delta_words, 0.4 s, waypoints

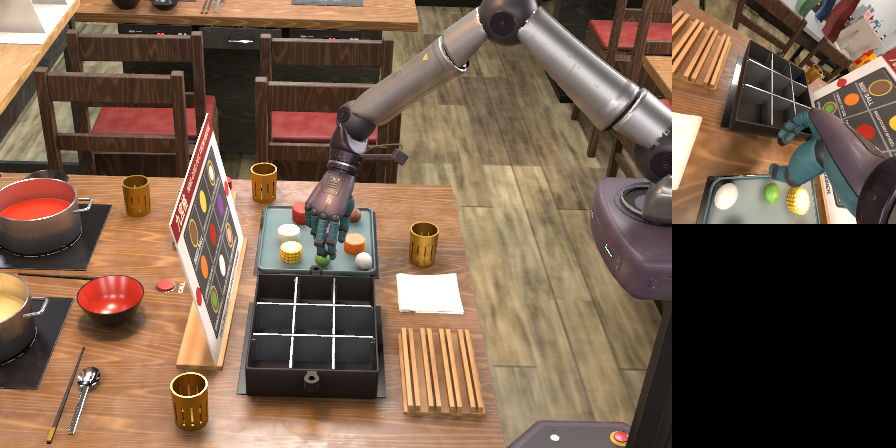R 26 959 1438, 0 100 0, -42 0 -91, 43, tips 15 18 124, 23 76 125, 6 76 125, -10 40 66, -21 40 59. Base. Camera 1060, 2 54 84, 100 -3 0

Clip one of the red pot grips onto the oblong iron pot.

R left 1 down 1 away 1 tipaway 0t500500500i500500500m500500500r500500500l500500500 B540437497
